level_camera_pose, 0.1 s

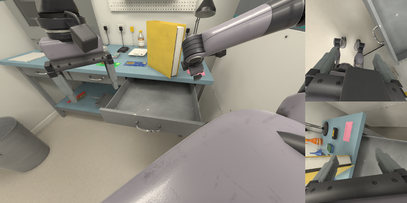R 200 220 478, 37 61 69, 26 65 -71, 94. L -154 162 226, 0 100 0, 83 0 56, 94. Camera 1244, 0 67 74, 100 0 0
R550555370537561569526565429094 L461541306500600500583500556094

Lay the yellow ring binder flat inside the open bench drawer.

R550555373535554577540565436094
